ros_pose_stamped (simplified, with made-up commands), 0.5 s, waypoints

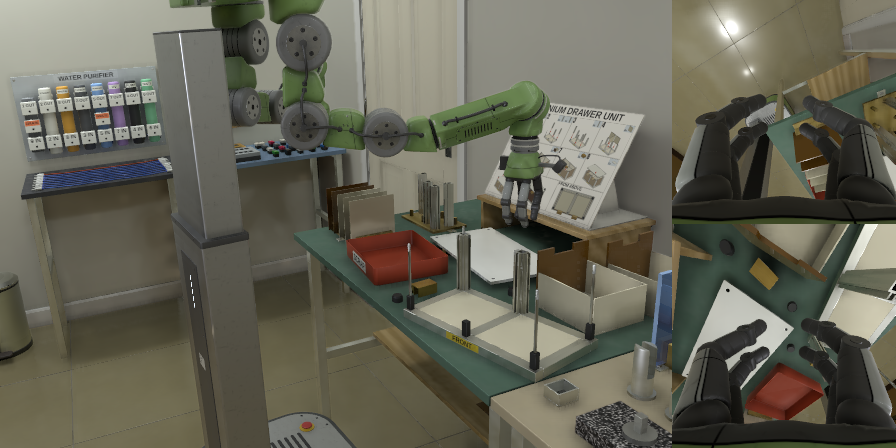R 487 -413 183, -2 0 -100, -90 -44 2, 38, tips 18 -26 147, 18 27 147, -18 26 146, -18 -26 147. L 403 451 239, 0 0 -100, 85 -53 0, 40, tips 18 28 147, 18 -28 147, -18 -28 147, -18 27 146. Base. Camera -483 -1424 621, 42 85 -30, 88 -46 -6
right_pose: {position: {x: 0.4865, y: -0.4134, z: 0.1831}, orientation: {x: 0.848, y: -0.530, z: -0.008, w: 0.006}}
right_gripper: {position: 0.0375}
right_thumb: {thumb_x: 0.0184, thumb_y: -0.0264, thumb_z: 0.1467}
right_index: {index_x: 0.0184, index_y: 0.0271, index_z: 0.1472}
right_middle: {middle_x: -0.0184, middle_y: 0.0261, middle_z: 0.1462}
right_ring: {ring_x: -0.0184, ring_y: -0.0265, ring_z: 0.1469}
left_pose: {position: {x: 0.4033, y: 0.4509, z: 0.2389}, orientation: {x: 0.875, y: 0.485, z: 0.000, w: 0.001}}
left_gripper: {position: 0.0397}
left_thumb: {thumb_x: 0.0184, thumb_y: 0.0281, thumb_z: 0.1467}
left_index: {index_x: 0.0184, index_y: -0.0276, index_z: 0.1466}
left_middle: {middle_x: -0.0184, middle_y: -0.0276, middle_z: 0.1466}
left_ring: {ring_x: -0.0184, ring_y: 0.0275, ring_z: 0.1463}
base: {forward: 0.0000, left: 0.0000, turn_left: 0.000}

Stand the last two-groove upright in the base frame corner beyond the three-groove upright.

right_pose: {position: {x: 0.5816, y: -0.2319, z: 0.1788}, orientation: {x: 0.945, y: -0.328, z: -0.004, w: 0.000}}
right_gripper: {position: 0.0379}
right_thumb: {thumb_x: 0.0184, thumb_y: -0.0266, thumb_z: 0.1467}
right_index: {index_x: 0.0184, index_y: 0.0264, index_z: 0.1472}
right_middle: {middle_x: -0.0184, middle_y: 0.0258, middle_z: 0.1461}
right_ring: {ring_x: -0.0184, ring_y: -0.0261, ring_z: 0.1467}
left_pose: {position: {x: 0.4031, y: 0.4516, z: 0.2387}, orientation: {x: 0.875, y: 0.485, z: 0.000, w: 0.001}}
left_gripper: {position: 0.0395}
left_thumb: {thumb_x: 0.0184, thumb_y: 0.0278, thumb_z: 0.1462}
left_index: {index_x: 0.0184, index_y: -0.0280, index_z: 0.1464}
left_middle: {middle_x: -0.0184, middle_y: -0.0280, middle_z: 0.1464}
left_ring: {ring_x: -0.0184, ring_y: 0.0278, ring_z: 0.1461}
base: {forward: -0.0001, left: 0.0001, turn_left: 0.000}
